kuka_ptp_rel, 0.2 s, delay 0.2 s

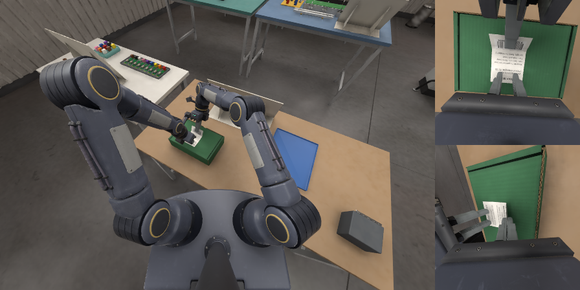R joints -23 82 0 40 5 82 -34, 523 116 104, -41 24 -88, 76 -44 -47, 0. L joints -10 40 -11 117 -28 11 -3, 457 152 96, 25 -15 -96, -50 -87 0, 22. Torso joints 578. Base. Head 0 60. Camera 41 1 775, 50 0 -87, 0 -100 0

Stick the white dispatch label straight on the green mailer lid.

R: PTP_REL {A1 0.02, A2 0.10, A3 0.00, A4 -0.21, A5 0.00, A6 0.13, A7 0.00}
L: PTP_REL {A1 0.09, A2 0.33, A3 -0.07, A4 -0.09, A5 -0.03, A6 -0.26, A7 -0.02}
